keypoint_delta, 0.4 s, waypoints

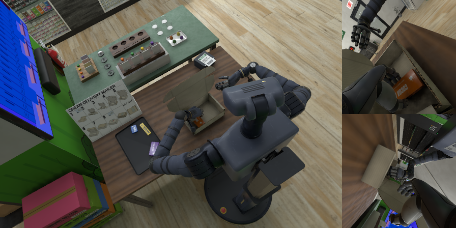R 95 1147 831, -91 26 32, -33 0 -94, 62, tips 15 8 124, 21 85 125, 4 85 125, -12 86 121, -27 88 109. L -73 1274 654, -8 98 19, -85 3 -53, 50, tips 14 -11 124, 21 -76 126, 4 -76 126, -13 -72 122, -27 -72 109. Base. Camera 2111, -17 86 48, 98 19 0

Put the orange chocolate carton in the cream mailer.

R500500500502500505499500496t500500500i500500500m500500500r500500500l500499500 L499516499503500504495500499t500501500i500499500m500499500r500499500l500499500 B500500500
